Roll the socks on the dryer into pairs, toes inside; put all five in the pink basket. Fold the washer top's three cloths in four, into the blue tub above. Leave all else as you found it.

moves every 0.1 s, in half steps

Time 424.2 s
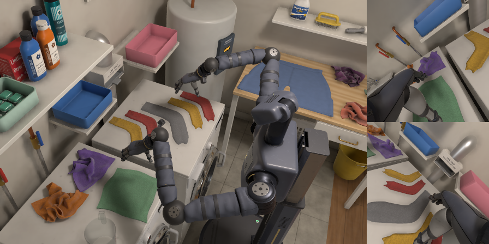C545 R522791592500600500402500520096t515488623i521606624m504606625r487607622l472604602e624736606 L466803489500600500598500479096t515512623i521394624m504394625r487393622l472396602e509788412

hold
B505500500
B518500500
B532500500
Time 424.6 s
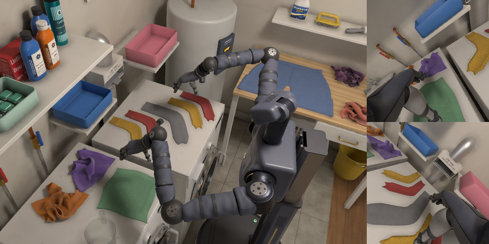C545 R518790592499600500402499520096t515488623i521606624m504606625r487607622l472604602e621736607 L462802490499600500598501479096t515512623i521394624m504394625r487393622l472396602e506788413

B539500500
B535500500
B521500500
hold
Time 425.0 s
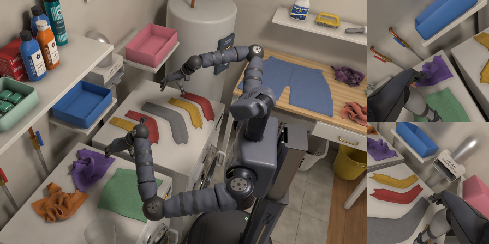C545 R502792596501600500402501520096t515488623i521606624m504606625r487607622l472604602e607736610 L446805493501600500598499479096t515512623i521394624m504394625r487393622l472396602e492788416

hold
hold
hold
hold
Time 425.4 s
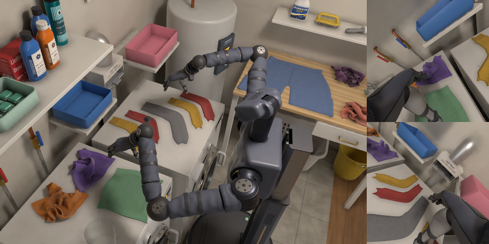C545 R506791595500600500402500520096t515488623i521606624m504606625r487607622l472604602e607736610 L450803492500600500598500479096t515512623i521394624m504394625r487393622l472396602e492788416

hold
hold
hold
hold
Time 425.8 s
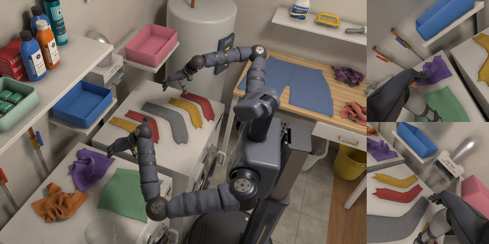C545 R505791595500600500402500520096t515488623i521606624m504606625r487607622l472604602e607736610 L450803492500600500598500479096t515512623i521394624m504394625r487393622l472396602e492788416

hold
R496502502
R501500508500502500500
R507502518498506502500
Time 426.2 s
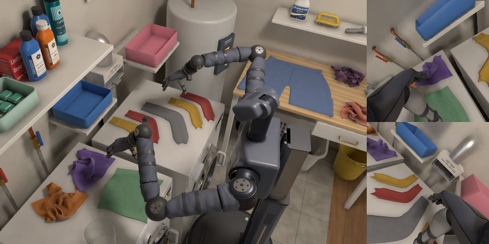C545 R505791596500600500402500522096t515488623i521606624m504606625r487607622l472604602e607737610 L449804492500600500598500479096t515512623i521394624m504394625r487393622l472396602e492788416

R510506529496510504500
R509512539494512504500e515540513
R507518546494514502500e517552517
R508526548492516503500e513560517
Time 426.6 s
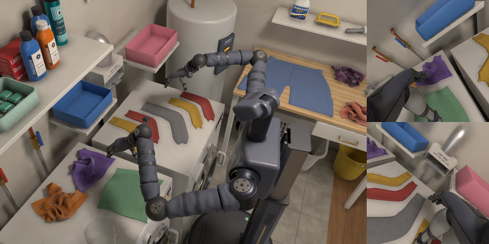C545 R507794605497600496405498531096t515488623i521606624m504606625r487607622l472604602e611745612 L449804493500600500598500479096t515512623i521394624m504394625r487393622l472396602e492788416

R507534546490518503500e511568517
R501542540490516503500e503580518
R492552529490514501500e491586517
R479558518490512499500e477588516
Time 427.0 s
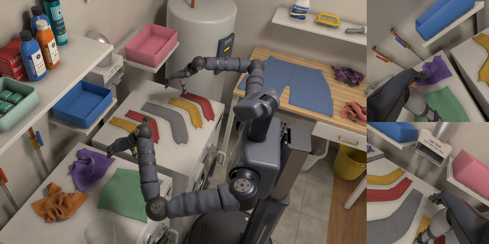C545 R506804613494599487409500543096t515488623i521606624m504606625r487607622l472604602e611762616 L449803493500600500598500479096t515512623i521394624m504394625r487393622l472396602e492788416

R466560501490508499500e461588511 Le500502500
R455558485492504499500e446586506
R444550470496500496500e436572503
R437542457498496496500e424556498
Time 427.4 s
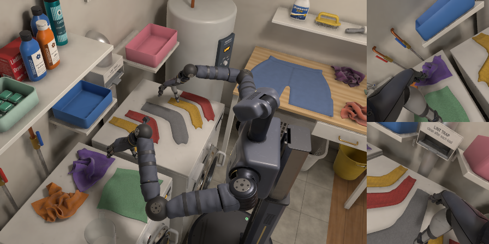C545 R495817608496598482410505544096t515488623i521606624m504606625r487607622l472604602e600781618 L449804493500600500598500479096t515512623i521394624m504394625r487393622l472396602e492788416

R430528447502494496500e415548492
R427520441506492496500e409538487
R429510439510492497500e413520484
R435498439512492499500e416506482
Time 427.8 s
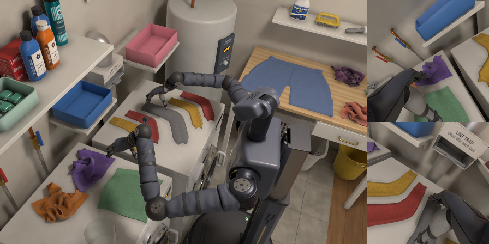C545 R479821595500599487408505539096t515488623i521606624m504606625r487607622l472604602e580789615 L449803493500600500598500479096t515512623i521394624m504394625r487393622l472396602e492788416

R442490442514492499500e424498482
R450486450514492501500e434496481
R459486459512492501500e445490482
R467486466510494501500e457488485
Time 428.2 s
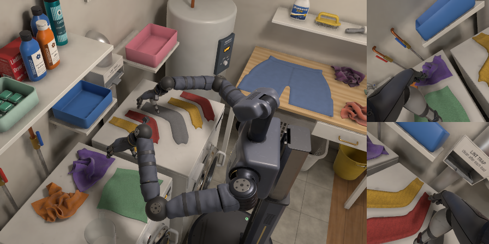C545 R469818585501600497406502534096t515488623i521606624m504606625r487607622l472604602e565788611 L449804492500600500598500479096t515512623i521394624m504394625r487393622l472396602e492788416

R478488476508496501500e469492488
R489494487506498502500e483496493
R496498496
hold
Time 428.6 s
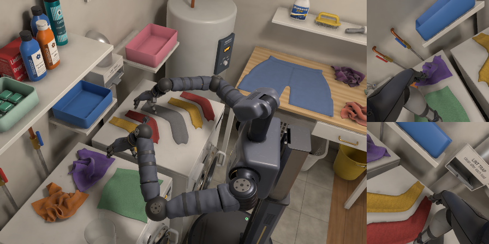C545 R466816583500600500405500533096t515488623i521606624m504606625r487607622l472604602e561786609 L449803493500600500598500479096t515512623i521394624m504394625r487393622l472396602e492788416

hold
R498502498t500502501i500499500m500499500r500498500l500499501 L503502508500506500500t500498501i500501500m500501500r500502500l500501501
R494506498t500510503i500495502m500497501r500495500l500497502 L505506518500512500500t500490503i500505502m500503501r500505500l500503502
R488510499500502500500t500503501i500499501m500499500r500496500 L508510525500516500500t500497501i500501501m500502500
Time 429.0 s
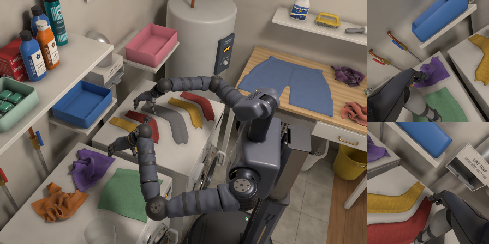C545 R465817583500600500406500533096t515493625i521603625m504605626r488603622l472602603e560787609 L450804495500600500596500473095t515507625i521397625m504396626r488397622l472398603e492789416

R486512497t500514503i500492502m500494500r500496500l500497502 L508512531500520500500t500486503i500508502m500506500r500505500l500503502
R484514495t500500499i500496500m500498499 L511512537500524500500t500500499i500504500m500502499
R482516495t500502500i500498500m500496500r500496500l500497502 L513514543500526500500t500498500i500502500m500504500r500504500l500503502
R482518495t500497498i500504498m500496500 L514516547500530500500t500503498i500496498m500504500
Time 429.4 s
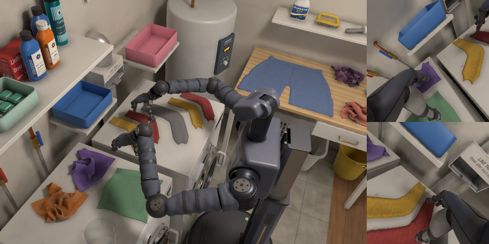C545 R461821582500600500406500533086t515497625i521595627m504601625r488599622l472599605e557788607 L452807504500600500590500456085t515503625i521405627m504400625r488401622l472401605e492790420

R480518497500502500500t500502499i500505498m500495500r500495500l501496502 L512516549502532500500t500498499i500495498m500505500r500504500l500504502
R478518496m500495500 L514518551502532500500m500505500l500502501
R475518494t500504500i500500498m500495500r500495500l500497501 L514520551500532500500t500496500i500500498m500505500r500504500l500503501
R476518496500502500500t500506501i500504499m500499500r500499500l500499500 L514520551500532500500t500494501i500496499m500501500r500502500l500501500e500500526
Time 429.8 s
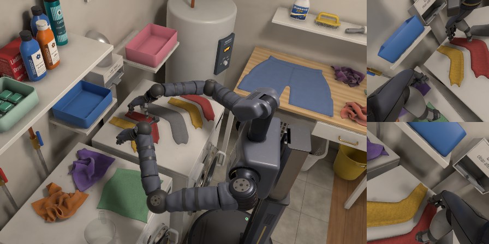C545 R456825581500600500406500534079t515500624i521595627m504594625r488594622l473594607e553790604 L455812516500600499576499435079t515500624i521405627m504406625r488406622l472406607e493792426

R476518496t500517501i500498500m500496500r500499500 L514518551500532500500t500483501i500502500m500504500r500502500l500501500
R476516496t500502500i500499499m500496500r500497500l500498501 L514520547500532500500t500498500i500501499r500503500l500502501
R478516496t500500499i500492499m500495500r500495500l500496502 L513520545502532500500t500500499i500508499m500505500r500505500l500504502
R478516496t500496499i500494499m500496500r500495500 L511520541502528500500i500506499m500504500r500505500
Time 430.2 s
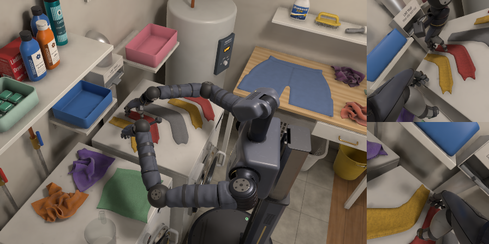C545 R451829580500600500406500535069t515506625i521591626m504590625r488590622l472592608e549792601 L458816526500600500557499418069t515494625i521409626m504410625r488410621l472408608e493793432

R478514498500502500500t500506500i500502500m500498500r500498500 L509520537502526500500t500494500i500498500m500502500r500502500
R478512498t501522498i500496501m500493499r500497500l500498501 L507518534500522500500t501478499i500504501m500506500r500503500l501502501
R478510500t500503500i500498500m500495500r500495500l500496500 L504518528500518500500t500497500i500502499m500505500r500504500l500504500
R480508499t500499500i500499499m500499500r500497500l500497500 L504518524500516500500t500501500i500501500m500501500r500503500l500503500
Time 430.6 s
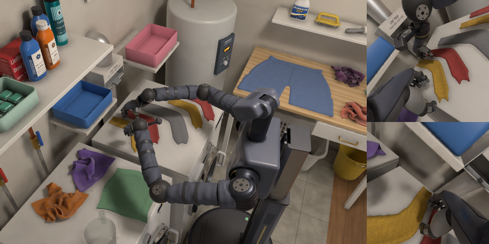C545 R446832580501600500407501536054t515517624i521588626m504584625r488586622l473587609e545793597 L459821533501600499543499410054t516483624i521412626m504416625r488414621l473413609e494794439

R480506499500502502500t500501500i500499499m500497500r500496500l500496500 L503520520500514500500t500499500i500502500m500504500r500504500l500504500
R478506498t500497500i500500499m500498500 L501520516502514502500t500503500i500502500m500502500l500502500
R476506500t500499500i500496500m500496500r500496500l500497500 L501522516502514500500t500501500i500506499m500504500r500504500l500503500
R476504502i500495500 L501524516500512500500t499500500i500497500m500501500r500502500
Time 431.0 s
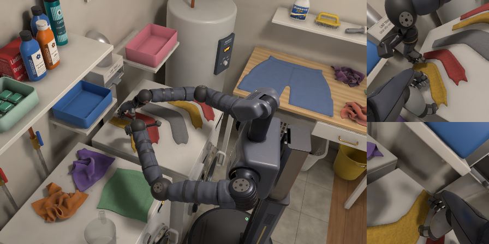C545 R441833580500600500407500537055t515514624i521587625m504581625r488582622l472584609e541793594 L459825537501600500533500406054t515486625i521415625m504418625r488418622l472416609e495795442

R476504502t500501500i500494500m500497500r500497500l500497500 L501524516500512500500t500488498i501500500m500503499
R476506502500502500500t500501500i500495500e481492483 L501524516500512500500t500499500i500504500m500502500r500502500l500502500
R478506502t500502500i500495500m500497500r500497500l500497500 L499522514500510500500t500501500i500509499m500503500r500504500l500503500
R478504502t500502500i500499500m500499500 L499522512500510500500t500500501i500499500m500501500r500503500l500502500
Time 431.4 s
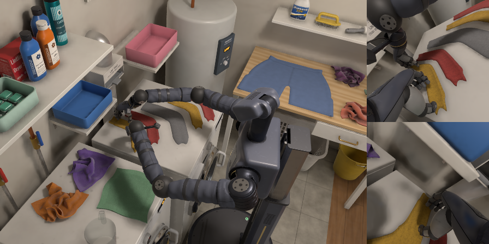C545 R436834580500600500407500537049t515515624i521580625m504578625r488579622l472581609e537792590 L459831541501600500525499403047t515483624i521419625m504421625r488421622l472419609e497797446

R480504501t500511499i500495500m500497500r500497500l500497500 L501520512500510500500t501488499i500501500m500503500r500502500l500502500
R482502501t500501500i500499500m499500500 L501518510500508500500t500501500i500502500m499500500r500502500l500502500e503496508
R486502501t501511498i500493499m500496499r500497500l500497500 L501514508500506500500t500494499i500509500m500503500r500504500l500504500e500492504
R488502499t500498500i500497500m500497500 L500510506500504502500t499505500i500502500m500503500e498494504
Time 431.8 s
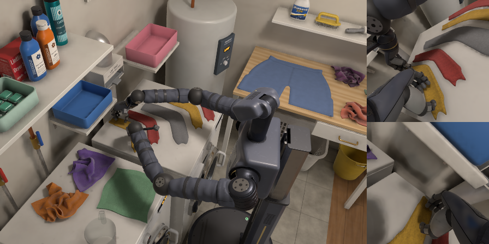C545 R432835580500600500407500537038t516523623i521575625m504576625r488576622l472577609e534791587 L459835543500600499519499402039t515477624i521423626m504423625r488424622l472422609e497796449

R492500501t500506500i500497500m500499500 L500508504500504502500i500505500e498494502
R496500500t500512498i500493499m500497500
Rt500497500i501500500m500500501
Rt500493501
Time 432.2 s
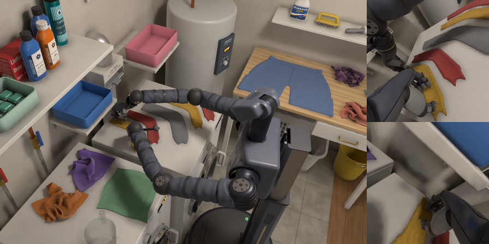C545 R431835580500600500407500537031t515527623i521572625m504574625r488575622l472577609e533791585 L459835543500600499518499402040t515481624i521426626m504426625r488425622l472423609e497795449

Ri500504501
L500500500
R500502500 L500502500502500500500
R500504500 L500504500e498496494
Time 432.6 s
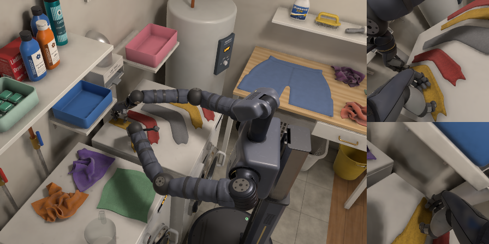C545 R431836580500600500407500537040t515520624i521575625m504575626r488575622l472577609e533792585 L459836543500600500518500402040t515481624i521426626m504426625r488425622l472423609e497796449

R500508500502502502500 L500508498e495490492
R500510498 L500510498502500500500e497496492
R502512498500500502500 L500512498
R502512498 L500512498502500500500
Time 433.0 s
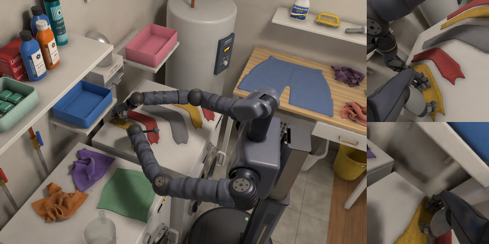C545 R431838580499600501408499538040t515520624i521575625m504575626r488575622l472577609e533793585 L459838543500600501518501402040t515481624i521426626m504426625r488425622l472423609e497795448

R500510500500500504500 L500512498
R500508500 L500510498502500500500
R502508500 L500506498
R500506500 L500504498502500502500
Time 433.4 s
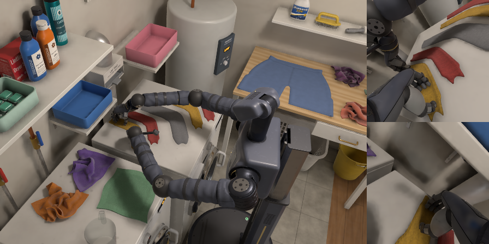C545 R431840580497600501408497538040t515520624i521575625m504575626r488575622l472577609e534794586 L459840543500600503518503402040t515481624i521426626m504426625r488425622l472423609e497797447

R500502500502500500500
L500502500
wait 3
R500502500t499499500 L500502500
R500504500 L500504500
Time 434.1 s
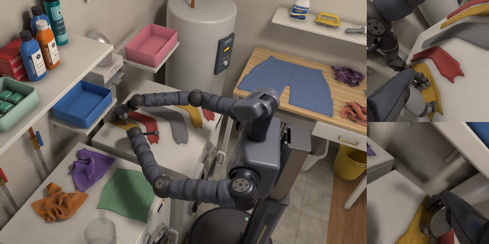C545 R431840580497600502408497538040t515520624i521575625m504575626r488575622l472577609e534794586 L459840543499600503518503402040t515481624i521426625m504426625r488425622l472423609e497797447

R500504500 Lt501500501
R500504500
hold
Rt500498500 L500504500
Rt500499500m500499500r500497500l500497500 Lt501498500i500502500m500502500r500502500l500502500
R502504500t500507499i500496499m500497499r500493500l500494500 L500504502t501493499i500504500m500501500r500506500l500506500
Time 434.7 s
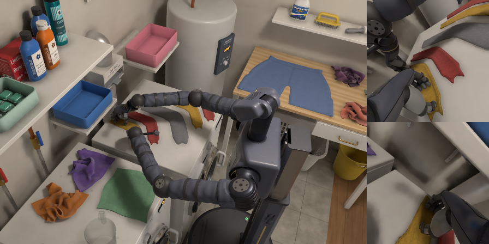C545 R431840580497600502408497538040t515520624i521575625m504574626r488575622l472576609e534794586 L459840543499600503518503402039t515480625i521426625m504426625r488426622l472424609e497797447

R504504498t501513498i500493499m500496499 L500504504t501486498i500507499m500503500
Rt501517496i500491498m500495498 L498504504t502481496i500509498m500504499r500505500l500505500
R504502500t501514497i500492499m500495499r500498500l500497500 L498504504t501484496i500508498m500505499r500504500l500504500
Rt501510498i500494499m500495499r500497500l500496500 L498502504t501490497i500507499m500505499r500504500l500504500
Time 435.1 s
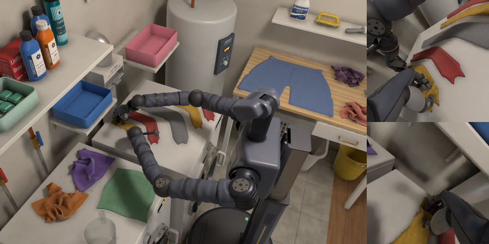C545 R432841580497600502408497538017t516535621i521566624m504569624r488568622l472571609e535795586 L459841544499600503518503402015t516463621i521435624m504430624r488432622l472430609e497797448

R504500500i500496500m500496500r500496500l500496500 L500500504t500495499m500505500r500504500l500504500
R504500498t500504499i500496499m500496500r500496500l500496500 L500500504t500497500i500504500m500504500
R504500498t500504499i500496499m500496500r500496500l500496500 L498500504t500497500i500504500m500503500r500503500l500503500
R504500498i500496500 L498500504t500496499i500504499m500503500r500503500l500503500
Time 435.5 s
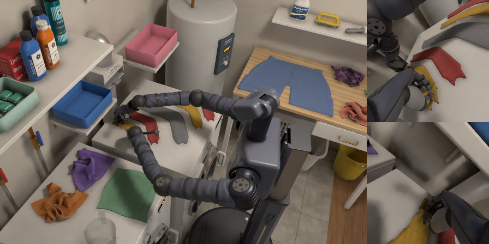C545 R432841580497600502408497538006t516541620i521560623m504564624r488563622l472565609e536795587 L459841545499600503518503402004t516458621i521440624m504436624r488437622l472435609e498797449

R504500498t500503500i500497500m500497500r500497500l500497500 Lt500496499i500504499m500504500r500504500l500504500e496490500
R504500498t500503500i500497500r500497500 L500500504t500495499i500504499r500504500l501504500
R504500498t500503500m500497500l501497500 L498500504e496486502
R504500498t500504499i500496499m500497500r500497500l501497500 L500500504t500495498i500505499m500502500r500502500l500502500e496486504
